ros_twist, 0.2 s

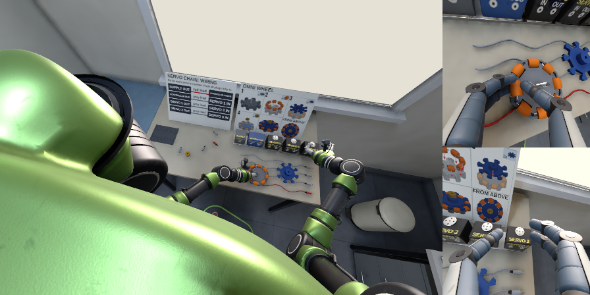R 657 -177 197, 82 21 -53, 41 -87 28, 43, tips 0 -30 145, 12 29 147, -12 29 147. L 422 55 44, 62 -13 -78, 5 -98 20, 9, tips 0 15 145, 12 -8 144, -12 -15 147. Base. Camera 85 32 939, 38 23 -90, 52 -85 0

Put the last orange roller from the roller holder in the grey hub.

right_twist: {linear: {x: 0.000, y: 0.000, z: 0.000}, angular: {x: 0.00, y: 0.00, z: 0.00}}
right_gripper: {position: 0.043}
right_thumb: {thumb_x: 0.000, thumb_y: 0.000, thumb_z: 0.000}
right_index: {index_x: 0.000, index_y: 0.000, index_z: 0.000}
right_middle: {middle_x: 0.000, middle_y: 0.000, middle_z: 0.000}
left_twist: {linear: {x: 0.002, y: 0.003, z: -0.018}, angular: {x: 0.01, y: -0.01, z: 0.01}}
left_gripper: {position: 0.000}
left_thumb: {thumb_x: 0.000, thumb_y: 0.000, thumb_z: 0.000}
left_index: {index_x: 0.000, index_y: 0.000, index_z: 0.000}
left_middle: {middle_x: 0.000, middle_y: 0.000, middle_z: 0.000}
cmd_vel: {linear: {x: 0.000, y: 0.000}, angular: {z: 0.00}}
